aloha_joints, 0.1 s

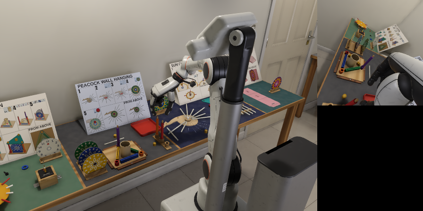R joints 25 19 94 15 90 -136, 586 -83 198, 3 5 -100, 34 94 6, 26, tips 21 33 177, 22 99 178, 9 62 105, -14 57 94, -30 55 85. Torso joints 463. Base. Camera -440 625 923, 73 -49 -48, -55 -84 2
[0.435, 0.325, 1.648, 0.270, 1.566, -2.377, 0.19, 0.021, 0.033, 0.177, 0.022, 0.099, 0.178, 0.009, 0.062, 0.105, -0.014, 0.057, 0.094, -0.030, 0.055, 0.085, 0.463, 0.000, 0.000, 0.000]

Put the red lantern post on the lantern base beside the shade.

[0.448, 0.340, 1.646, 0.254, 1.568, -2.388, 0.19, 0.021, 0.033, 0.177, 0.021, 0.099, 0.178, 0.008, 0.061, 0.105, -0.014, 0.057, 0.093, -0.030, 0.055, 0.085, 0.463, 0.000, 0.000, 0.000]
